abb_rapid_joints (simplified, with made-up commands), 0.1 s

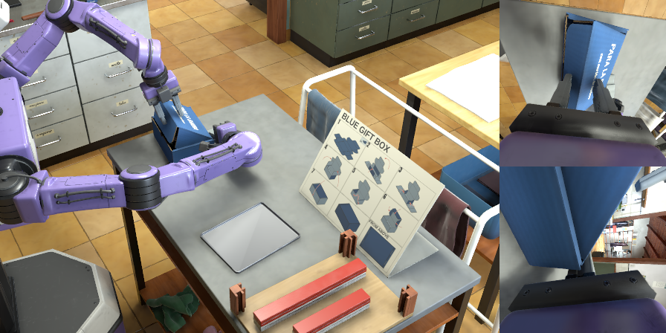R joints 94 22 70 52 23 -85 20, 613 -12 47, -19 92 -33, -2 34 94, 0. L joints 129 15 71 89 -36 -96 10, 506 4 131, 22 1 -97, 97 7 22, 42. Torso joints 458. Base. Camera 204 -1449 1140, 27 73 -63, 93 -35 -1
T_ROB_R: MoveAbsJ [93.5,22.0,69.5,51.6,22.7,-84.5,19.9], v10, fine, tool0;
T_ROB_R: g_MoveTo 0.0;
T_ROB_L: MoveAbsJ [128.5,15.4,70.9,89.3,-36.0,-96.3,10.5], v10, fine, tool0;
T_ROB_L: g_MoveTo 41.8;
Set_torso [457.8];
Set_base [0.0,0.0,0.0];

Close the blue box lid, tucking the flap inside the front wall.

T_ROB_R: MoveAbsJ [93.5,21.9,69.5,51.3,22.8,-84.9,20.1], v20, fine, tool0;
T_ROB_L: MoveAbsJ [130.8,17.1,69.6,98.0,-48.5,-89.1,15.6], v400, fine, tool0;
T_ROB_L: g_MoveTo 41.3;
Set_base [0.1,0.0,0.0];
